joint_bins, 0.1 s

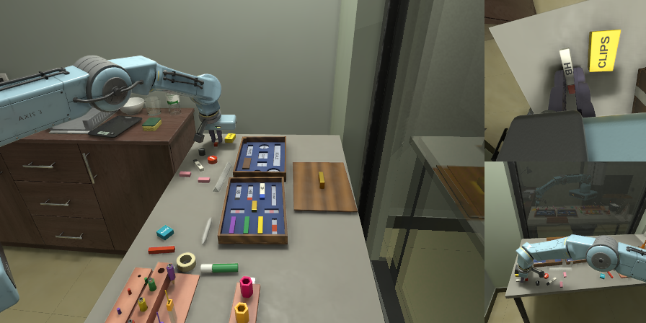R joints -8 82 10 34 -17 58 -46, 808 167 18, 23 18 -96, 64 -77 1, 11. Torso joints 506. Camera 241 -637 486, 56 66 -50, 74 -67 -6

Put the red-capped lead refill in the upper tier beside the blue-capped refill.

128 125 128 130 128 128 128 30 128
